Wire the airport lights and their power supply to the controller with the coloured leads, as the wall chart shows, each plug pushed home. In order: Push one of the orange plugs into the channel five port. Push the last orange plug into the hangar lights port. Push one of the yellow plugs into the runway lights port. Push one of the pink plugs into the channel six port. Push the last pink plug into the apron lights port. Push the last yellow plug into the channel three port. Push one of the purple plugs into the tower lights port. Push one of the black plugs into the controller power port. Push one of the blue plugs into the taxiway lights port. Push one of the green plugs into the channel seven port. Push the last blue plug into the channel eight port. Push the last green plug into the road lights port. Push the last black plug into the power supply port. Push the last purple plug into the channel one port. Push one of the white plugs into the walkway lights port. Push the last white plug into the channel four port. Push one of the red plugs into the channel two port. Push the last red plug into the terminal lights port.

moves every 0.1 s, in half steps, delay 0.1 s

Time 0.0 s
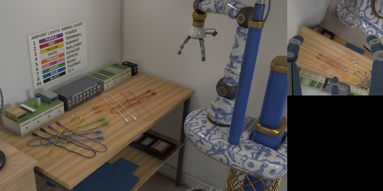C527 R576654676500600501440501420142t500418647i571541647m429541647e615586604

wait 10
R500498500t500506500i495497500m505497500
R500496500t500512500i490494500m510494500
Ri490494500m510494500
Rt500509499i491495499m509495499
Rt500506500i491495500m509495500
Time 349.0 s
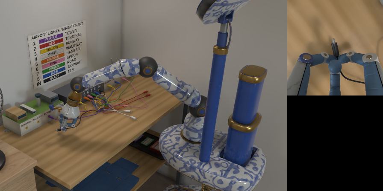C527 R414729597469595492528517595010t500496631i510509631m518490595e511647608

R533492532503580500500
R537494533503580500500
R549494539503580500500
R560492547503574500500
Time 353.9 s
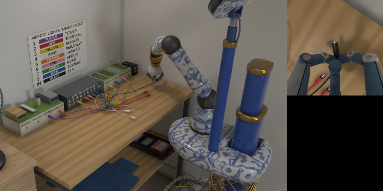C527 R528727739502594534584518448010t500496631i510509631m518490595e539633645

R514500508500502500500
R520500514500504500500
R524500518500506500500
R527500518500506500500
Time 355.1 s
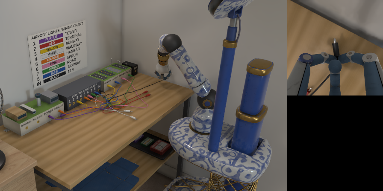C527 R541727748504594534579517441010t500496631i510509631m518490595e541634653

R517500511
R510500507500502500500
hold
hold
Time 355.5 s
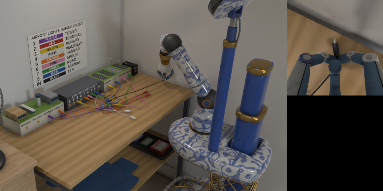C527 R545727750505594534578517440010t500496631i510509631m518490595e542634655

R510500493
R520500485
R527500481500502500500
R531500480
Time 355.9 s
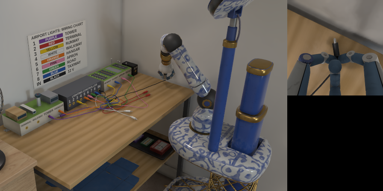C527 R547728749506594534578517439010t500496631i510509631m518490595e543633654

R535500478
R536498477500502500500
R535498475
R534500477499502499500
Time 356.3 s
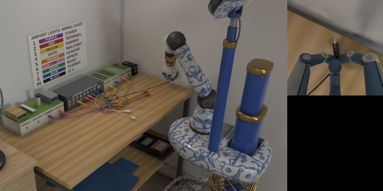C527 R553728744506594534577518439010t500496631i510509631m518490595e547630651

R532500478499502499500
R529500481
R525500483500502500500
R520500488
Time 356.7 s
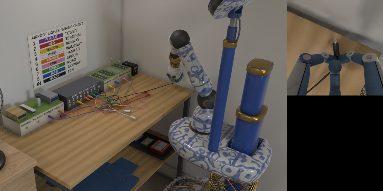C527 R560728740506594534576517438010t500496631i510509631m518490595e551626649

R511500494
hold
hold
hold
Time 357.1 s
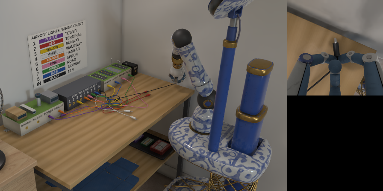C527 R563728738507594534576517437010t500496631i510509631m518490595e552625648

R486498509500492500500
R471498519501482499500
R451498531503472500500
R440498539504464501500
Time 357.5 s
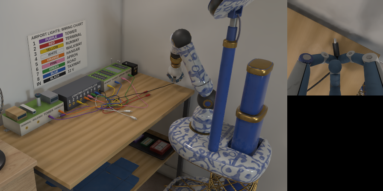C527 R558727741505594535581517444010t500496631i510509631m518490595e552626649

R429496548507456501500
R420496554509450503500
R418498557510448504500
R418498560510448504500
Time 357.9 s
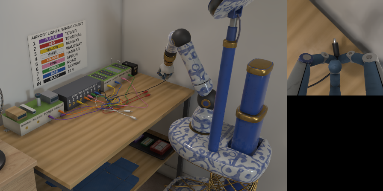C527 R543727751493592538594519473010t500496631i510509631m518490595e553627656

R419496564511446505500
R421498565511446508500
R426500565510448510500
R428506564509450508500
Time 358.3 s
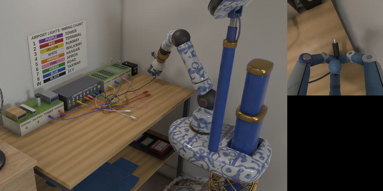C527 R526727764476589538597522510010t500496631i510509631m518490595e554632668

R436512558506454506500
R446518548500462503500
R460520536497472500500
R471522527497480497500
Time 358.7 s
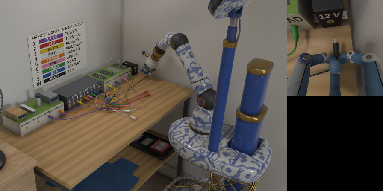C527 R513730775464588530589523538010t500496631i510509631m518490595e554641682

R483514514499488499500
hold
hold
hold
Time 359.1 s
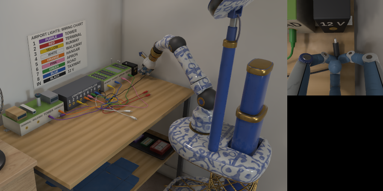C527 R510732777463589526587523545010t500496631i510509631m518490595e552647687

R494500503497500497500
R489500506494500492500
R485500507491500489500
R485500505491500489500
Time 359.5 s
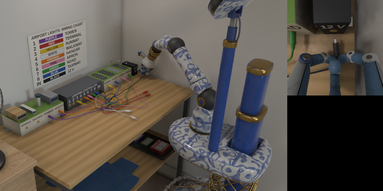C527 R509733778466591524587521544010t500496631i510509631m518490595e551649688

R490500504493500490500
R490500504496500493500
R492500506499500496500
R490500504500498500500
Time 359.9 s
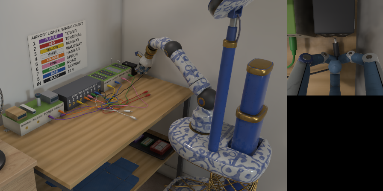C527 R507733779472594519589517543010t500496631i510509631m518490595e548655690

R492496503506496508500
R493494499512494517500
R493492499515494520500
R493494499515494520500i498495499
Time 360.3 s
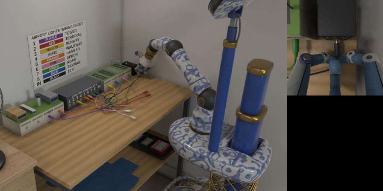C527 R505732779465591523586521547009t500496631i510510631m518490595e549654690

R494496500509496514500
Ri499495499
hold
Rt500502499
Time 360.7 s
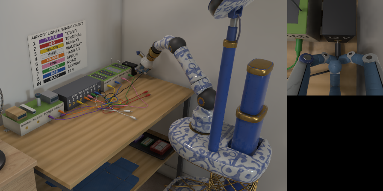C527 R505731779458587527583525550009t500497630i509511631m518490595e553649689

R496498501500498500500i500496499
R493500504500490500500
R492500506501482501500
R490502507501480501500
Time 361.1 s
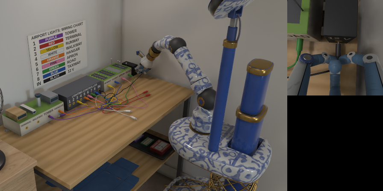C527 R504731779457587525581525553010t500497631i509512631m518490595e553650690

R489500506500480500500
R486502506500486500500
R487502507
R486500506
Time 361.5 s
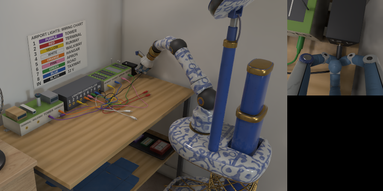C527 R503732780454587520575525562010t500497631i507513629m518490595e554653693

R483500506500498500500
R485502507
R487500507
hold
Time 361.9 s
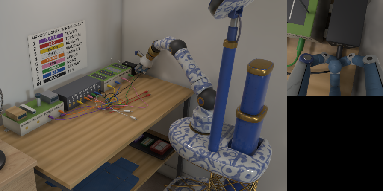C527 R502732780454587520574525562010t500497630i507513629m518490595e554654694

hold
R490500504
R494500503t500501500
R499500499
R503500497500506500500
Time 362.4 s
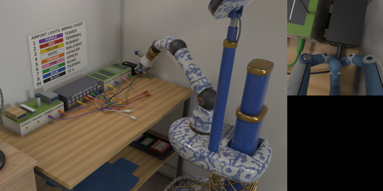C527 R502732780454587520574525562010t500497630i507513629m518490595e554653693

R506500494500516500500t500502499i502495501
R506500494500516500500
hold
R503500500499502499500
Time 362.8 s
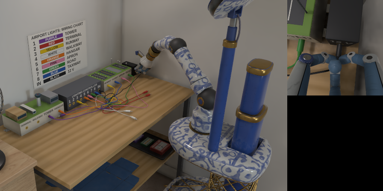C527 R503731780455586524579525556010t500496632i510511631m518490595e553651691

Rt500502499
Ri499496499
hold
Rt500502499i500496499
Rt500490500i500496500m476514534
